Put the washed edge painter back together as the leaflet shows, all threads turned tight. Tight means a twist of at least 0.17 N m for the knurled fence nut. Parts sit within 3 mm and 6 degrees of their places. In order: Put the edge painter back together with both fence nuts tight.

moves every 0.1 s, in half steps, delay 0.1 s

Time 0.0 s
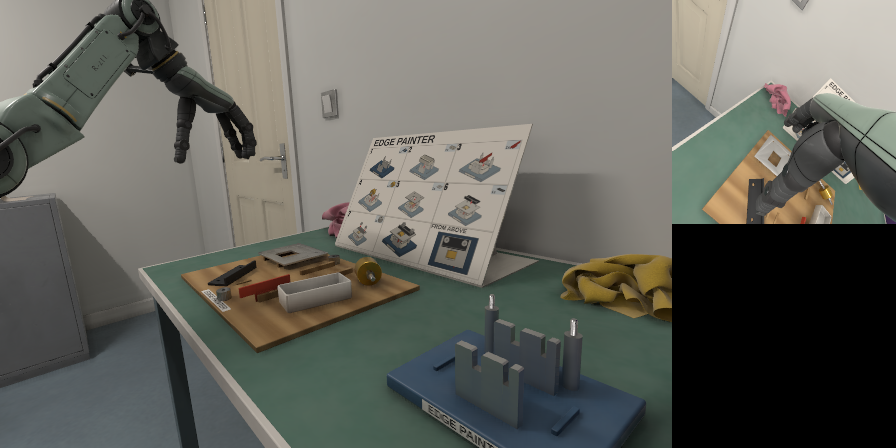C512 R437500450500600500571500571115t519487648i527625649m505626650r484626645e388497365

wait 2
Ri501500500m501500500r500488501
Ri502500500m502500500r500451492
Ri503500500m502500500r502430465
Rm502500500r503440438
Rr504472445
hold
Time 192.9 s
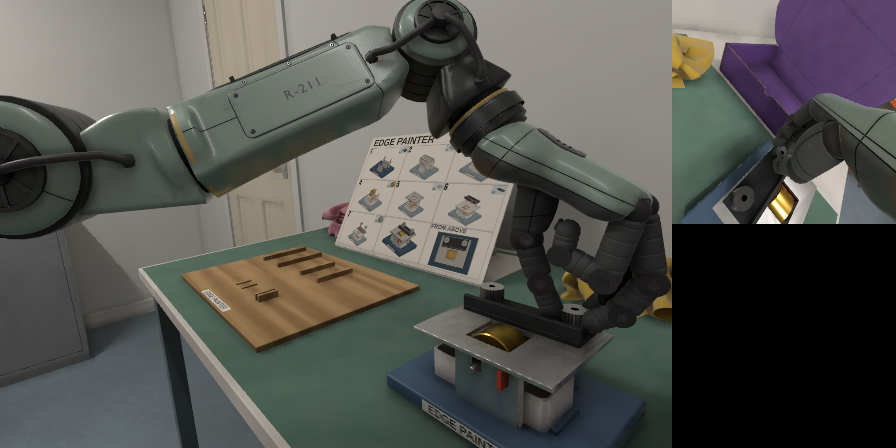C512 R551539328500600500581500441012t517540648i531571650m509573650r487552567e442501326

R498498499500522500500t509526490
R498498499498522501500
R500498500498520501500
R499498498500516500500t510525491i497488495
R498498499500512500500
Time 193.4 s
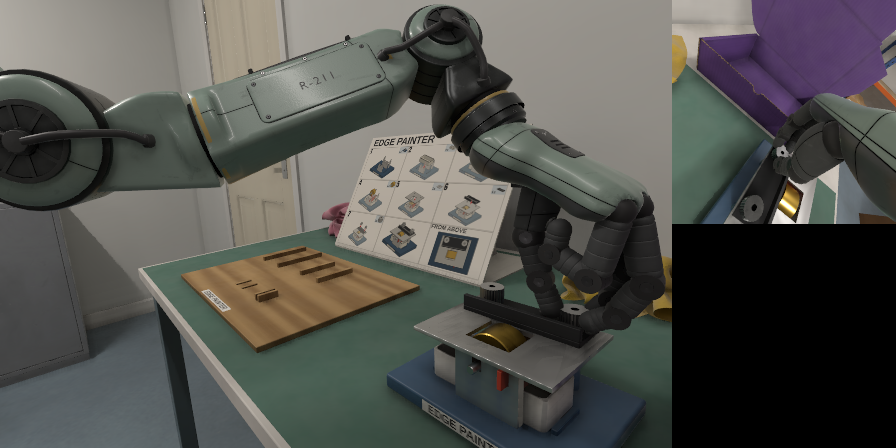C512 R551539328500600500568500427012t516540648i531570650m509573650r487552568e444496329

R498498499500508500500t511526490i497488495m498486494
R498498499500508500500
R498498499500508500500t512527490
R499498498500508500500
R499498498500508500500i497486495
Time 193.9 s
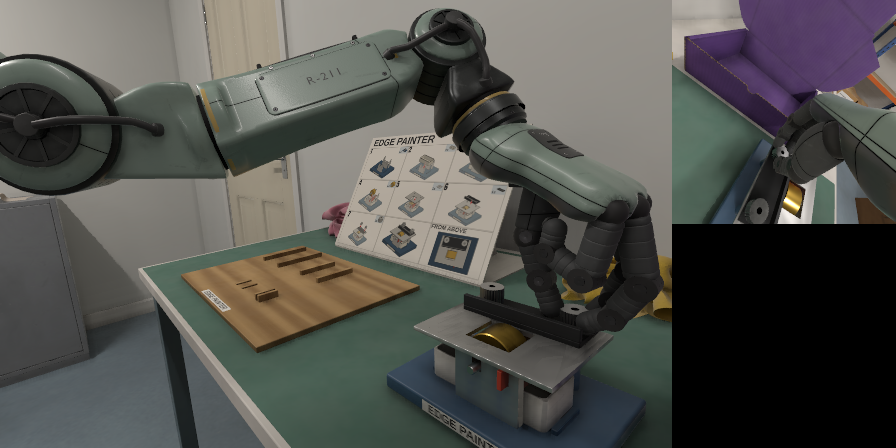C512 R551539328500600500562500422012t517540648i531571650m507573650r487552568e446494330

R499498498500508500500
R499498498500508500500
R499498498500508500500
R499498498500510500500
R498498499500510500500t513527490
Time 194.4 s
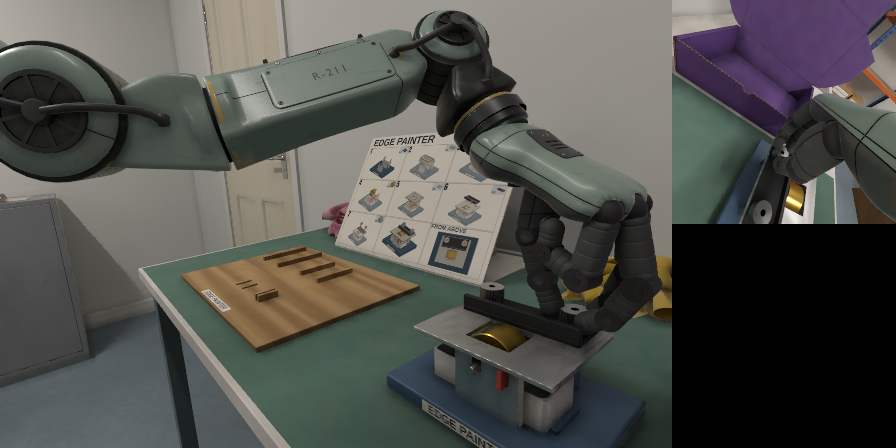C512 R551539328500600500557500418012t517540648i531570650m507573650r487552568e447491331

R498498499500508500500
R499498498500508500500
R499498498500508500500
R499498498500508500500
R499498498500508500500
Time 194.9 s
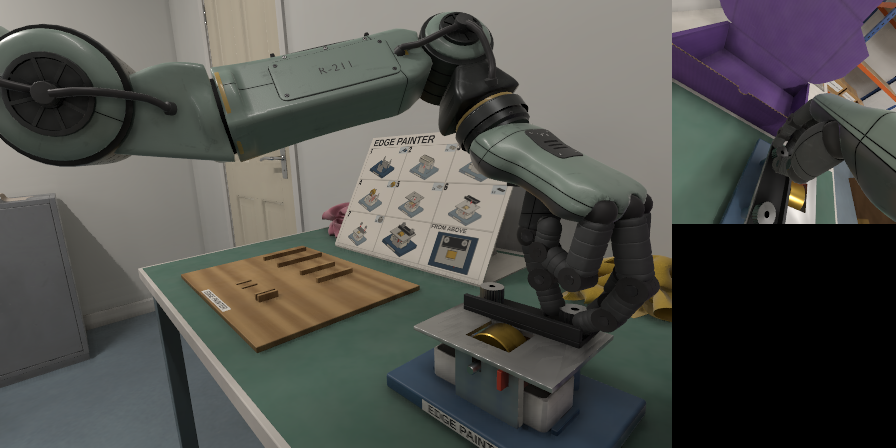C512 R551539328500600500551500414012t518540648i531571650m507573650r487552568e448489332

R499498498500508500500
hold
hold
Rt510521493i497489496m500489495
Rt504507499i499496499m500496499
Rt500499500i500501500m500501500
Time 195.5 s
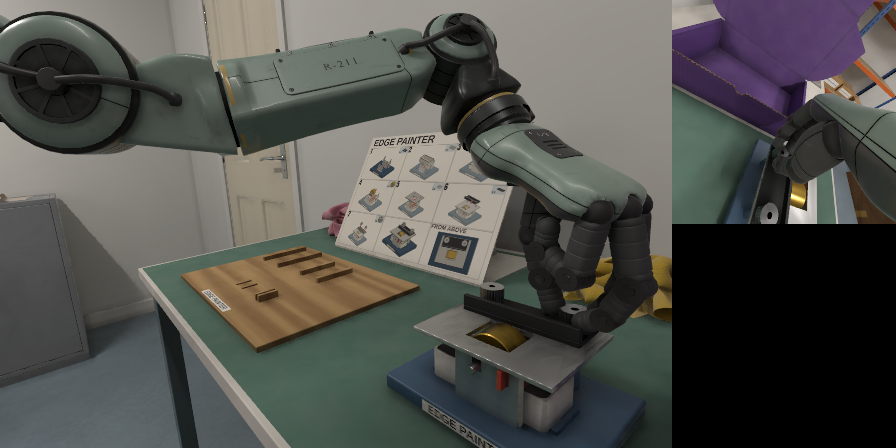C512 R551539328500600500548500412013t517540648i531571650m507573650r487552568e449487332

hold
Ri500501500m500501500
Rt501500500i500501500m500501500
Rt501498500i500503500m500503500
Rt502494500i500508500m500507500r500498503
Rt502494499i499509499r500497507
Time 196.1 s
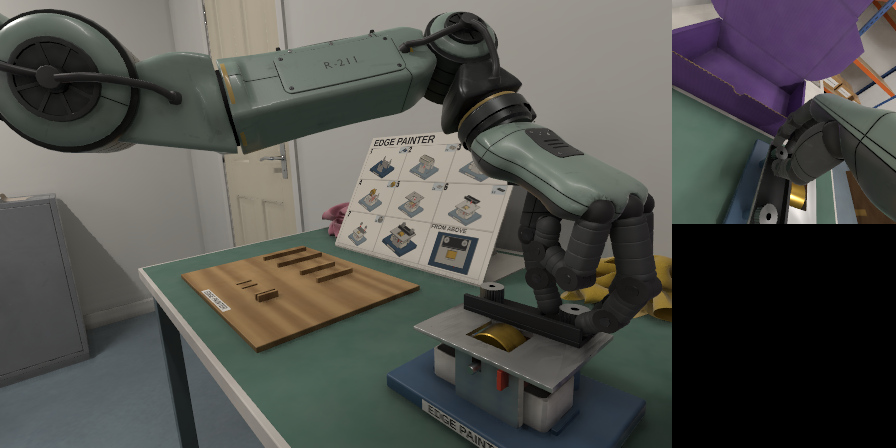C512 R551539328500600500547500412020t517536649i532574650m507576650r487552568e449486332

Rt501497500i499505500m501504500r500497508
Ri499501500r500499507
Rm501499500r500500505
Rt501501500i500499500
Rr500500502
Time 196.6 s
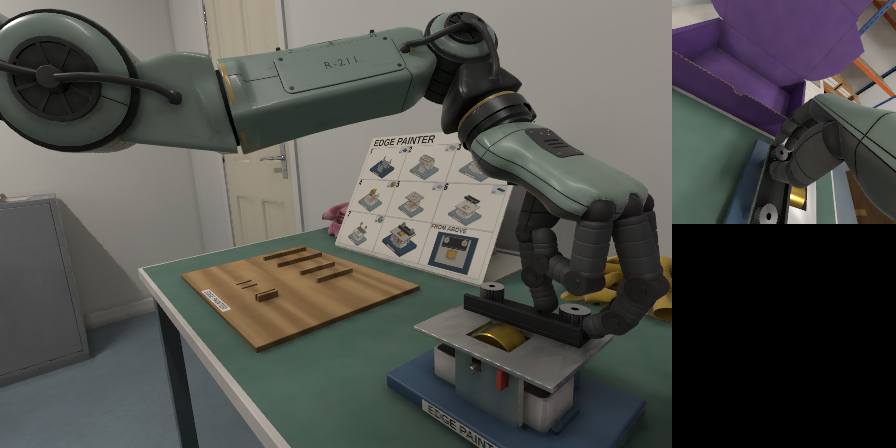C512 R551539328500600500547500412030t519532649i531581650m508580650r487549578e449486332

hold
hold
R499490502501496502500
R497480505501488502500
R494476508501482502500
R489476512502476501500
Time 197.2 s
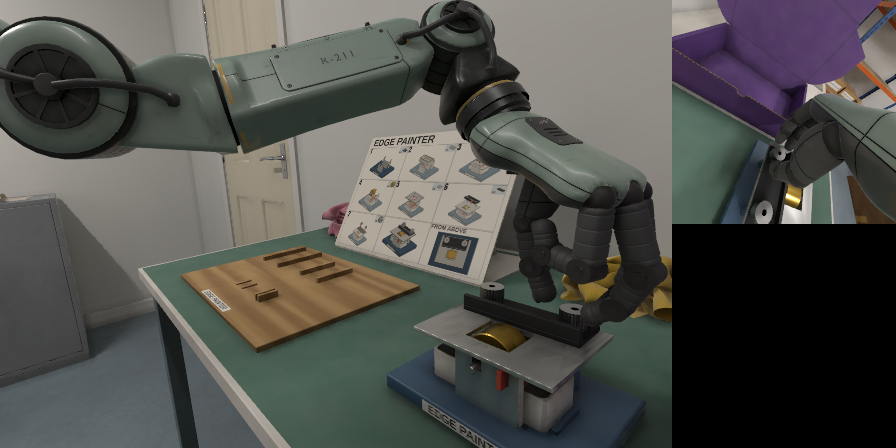C512 R551536329499600500553500415029t520532649i531580650m508580650r487549579e449487332

R486478516502470501500
R485484519502468501500
R484488523502466501500
R482494524502466501500
R480502524502466499500
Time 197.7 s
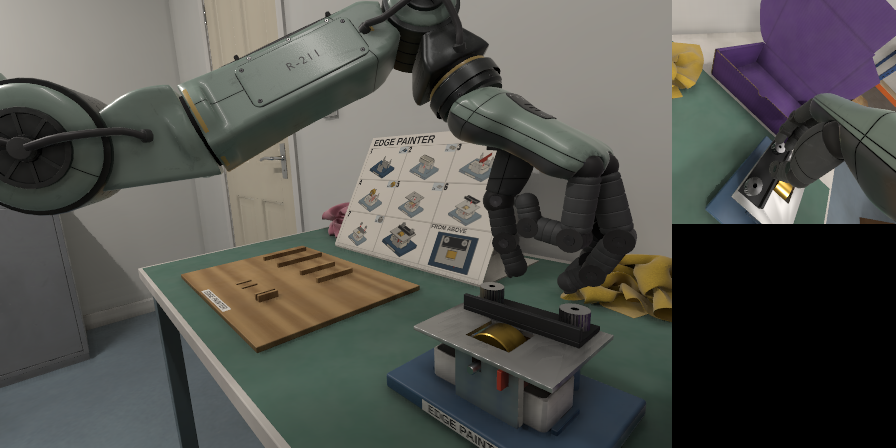C512 R547531334498600501575502434029t520532649i531580650m508580650r487549579e443498330

R478510525500466500500
R477518527500468500500
R479524529499468498500
R482526524499472498500
R485524519499476498500
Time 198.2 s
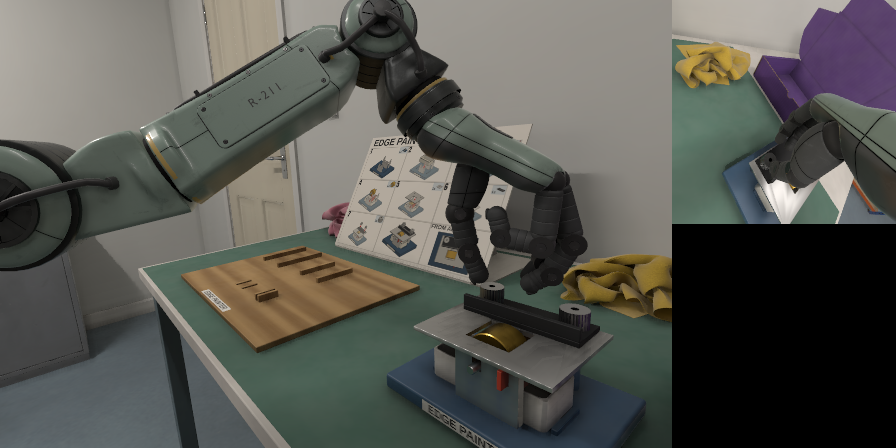C512 R541536342499600500592501461029t520532649i531580650m508580650r487549579e435508329

R491518511499484498500
R496510507500490500500
R499504502500494500500
R500502500
hold
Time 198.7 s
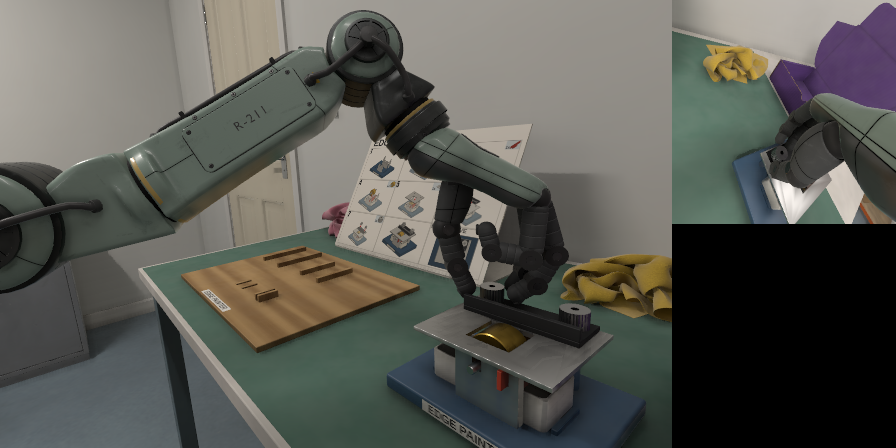C512 R539539344500600499596500473029t520532649i531580650m508580650r487549579e431512328

hold
Rt500503500i500497500m500496500
Rt500507500i500493500m500493500
Rt500509500i500490500
Rt500504500i500495500m500494500
Rt500500499i500499500m500499500
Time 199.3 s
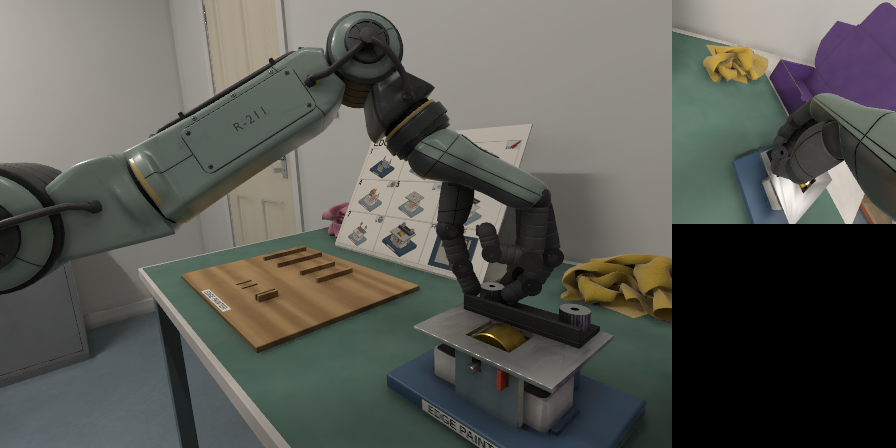C512 R539539344500600499596500472017t519537649i531574650m509574650r487549579e431512328

R500500500500502500500t501510497i499496498m499494497r500500499
R498500501500508500500t502521493i498490496m499490495r500500496
R498498501500516500500t503528490i498487495m499487494
R500498500500522500500r500500496
R500498500500522500500m499486494r500500497
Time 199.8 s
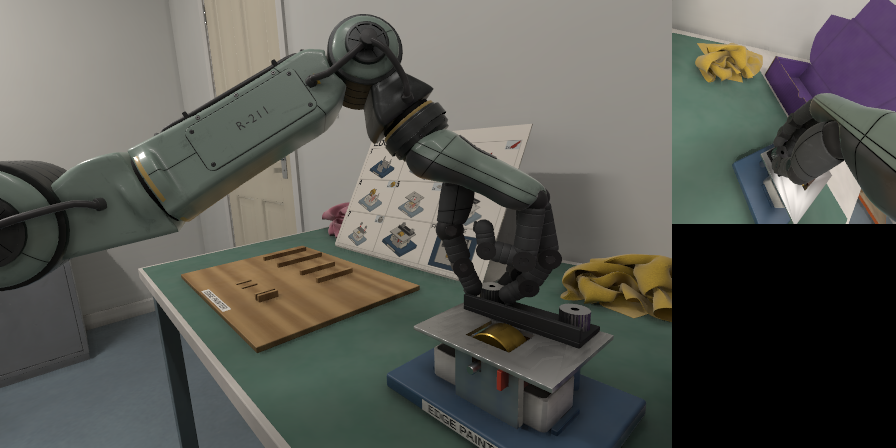C512 R539539344500600500593500464014t519539648i531572649m508573650r487549576e431512329

R500498500500520500500r500500497
R500498500500520500500t505526491r500501497
R500498500500522500500
R500498500500522500500i497488496m500487494r500501497
R499498498500520500500
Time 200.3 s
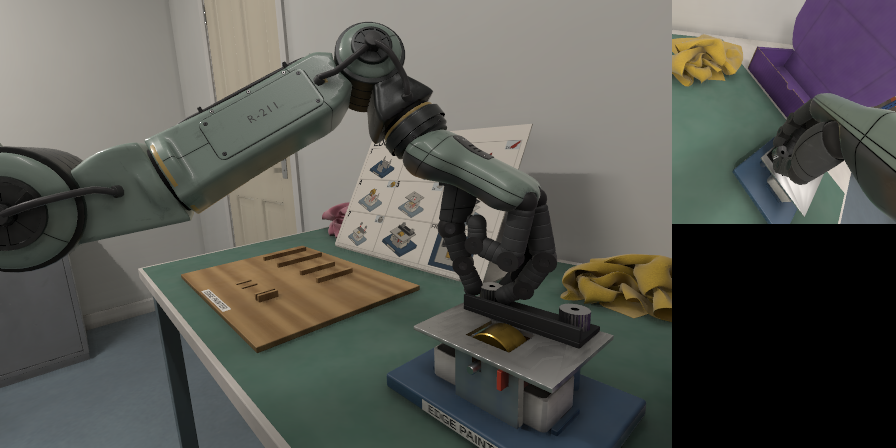C512 R539539344500600500584500446013t517540648i532571649m507573650r487550571e433509332

R499498498500520500500t507525491r500501497
R499498498500522500500
R500498500498522501500
R500498500498522501500t509526491r500501499
R499498498500520500500
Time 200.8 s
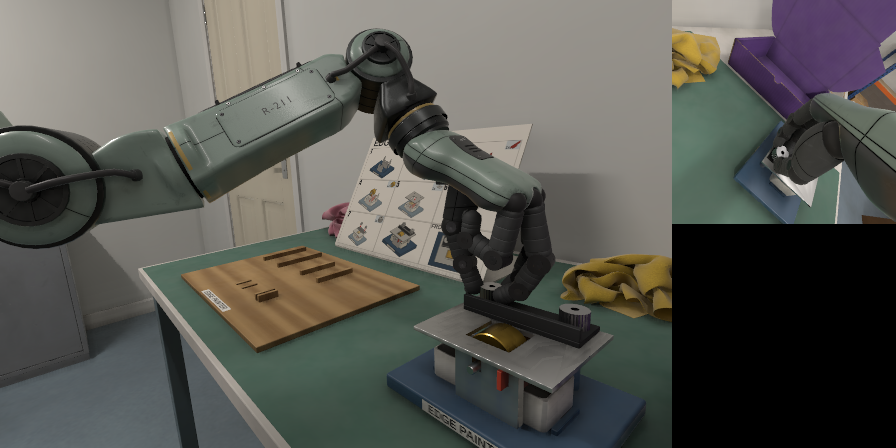C512 R539539345500600500572500430013t516540648i531571649m508573650r487551568e436505335

R499498498500520500500
R499498498500522500500
R499498498500522500500
R499498498500522500500
R499498498500522500500t510526491
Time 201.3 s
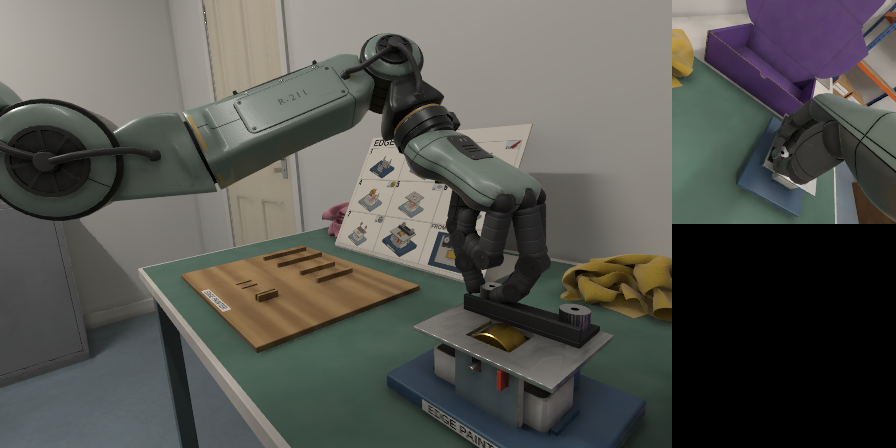C512 R539539344500600500557500418012t517540648i531571649m508573650r487552567e439500338

R498498499501520502500
hold
R499498498500504500500
hold
hold
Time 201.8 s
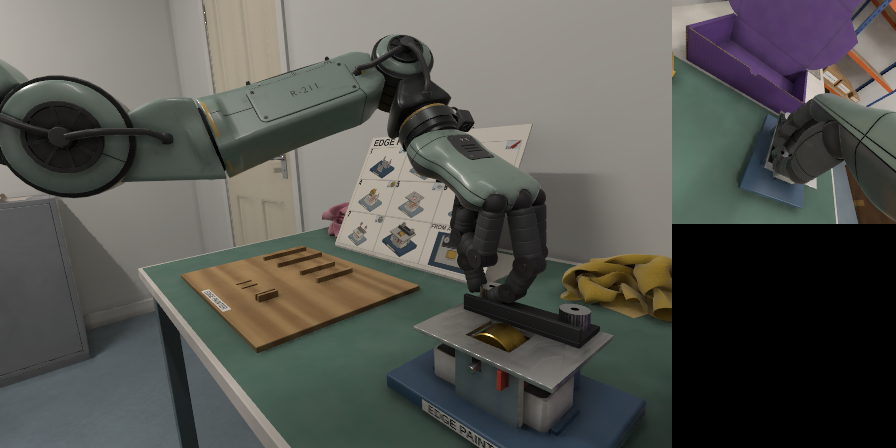C512 R539539344500600500547500412012t518540648i531571649m508573650r487552567e442496340

Rt505513496i498494498m499493497
Rt499500500i500499500m500499500
R498498499t500499500i500501500m500501500
hold
Rt501500500i500501500m500501500
Ri500501500m500501500
Rt500496500i500505500m500505500r500500501
Rt501494500i499508500m500506500r500498505
Rt502495500r500497508
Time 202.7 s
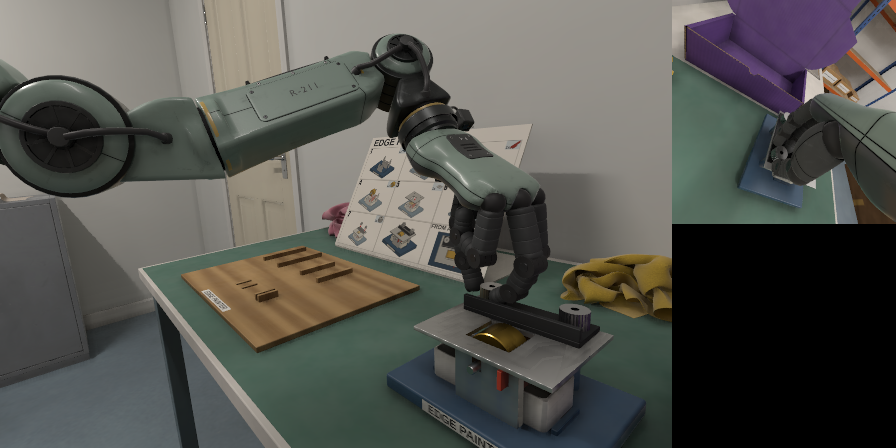C512 R539539344500600500547500412022t517535649i531576650m508577650r487552568e442496340

Ri499503500r500497508
Rt501500500r500499506
Ri500499500r500500504
Rr500500503
hold
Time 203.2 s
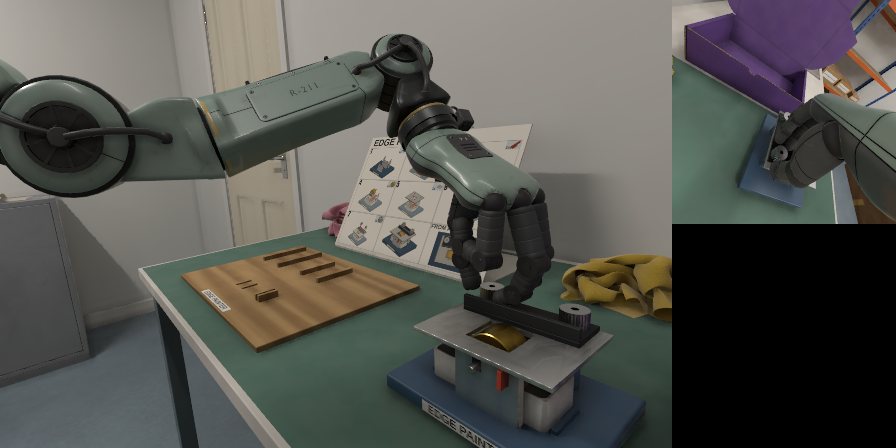C512 R539539344500600500547500412029t519532649i530580650m508580650r487548579e442496340

hold
R500484500t500496500i500504500m500503500
R498466501499500498500t500493500i500507500m500507500
R491456498501500489500t500490500i500510500m500510500
R484454494503502480500
R473452491504502478500
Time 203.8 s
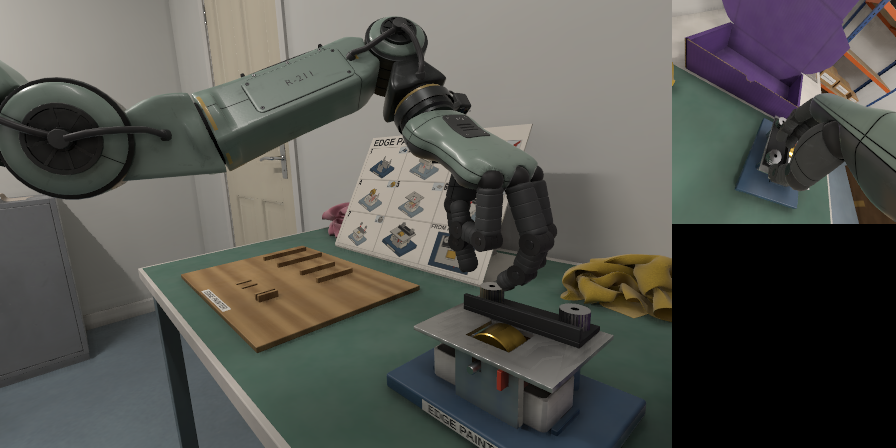C512 R539533344504600500547499412042t519526649i531587650m508587650r487548579e440497340

R464448491505500480500
R460448493505500480500
R459448493503500480500
R457450494503500480500
R463460496504498484500
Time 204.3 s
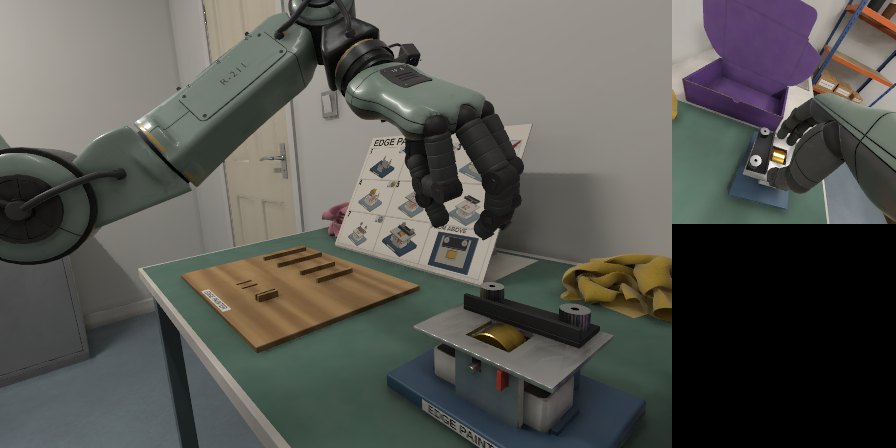C512 R530518342524597504545492411050t519522649i531591650m508591650r487548579e430510338

R474472497503498489500
R485486498
hold
R500500500500502500500
hold
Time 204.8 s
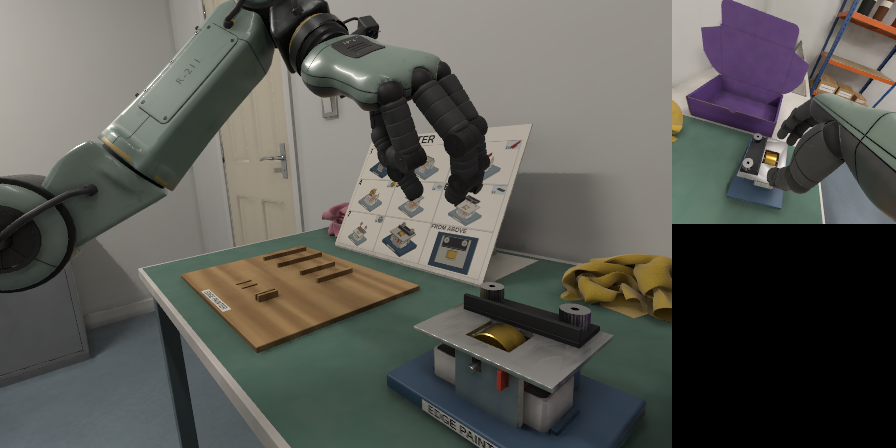C512 R524511341533594506546490412050t519522649i531591650m508591650r487548579e425515337

R500500500500500500500
hold
hold
hold
hold
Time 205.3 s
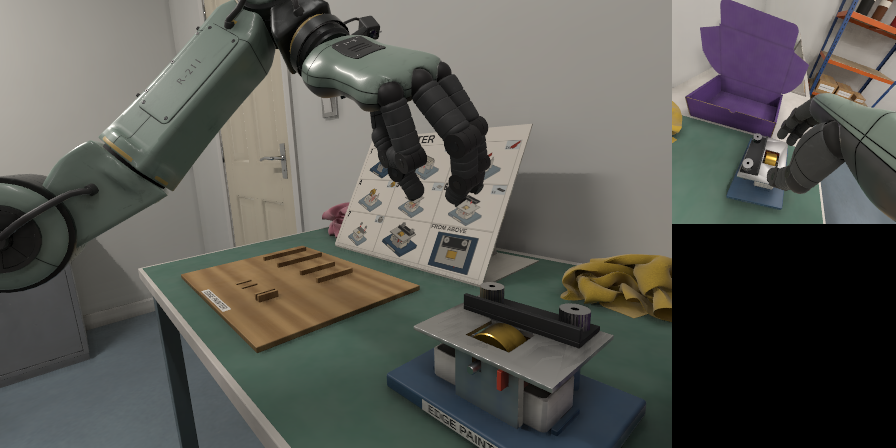C512 R524511341533594506545490411050t519522649i531591650m508591650r487548579e425515337

hold
hold
hold
hold
hold
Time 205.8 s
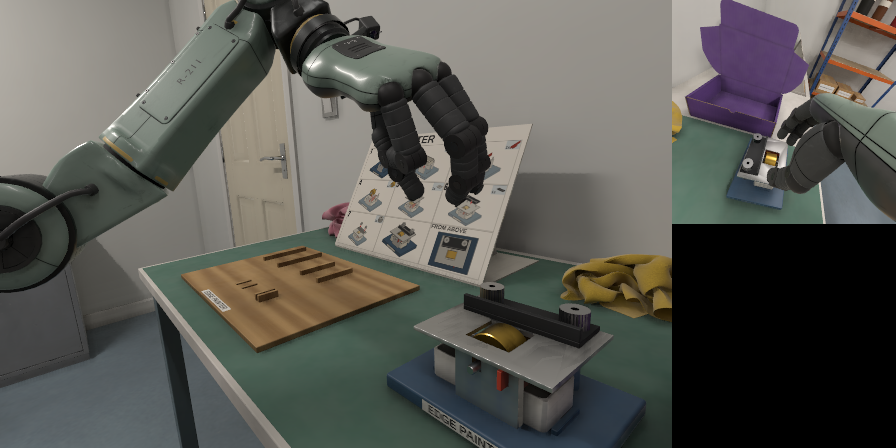C512 R524511341533594506545490411050t519522649i531591650m508591650r487548579e425515337

done
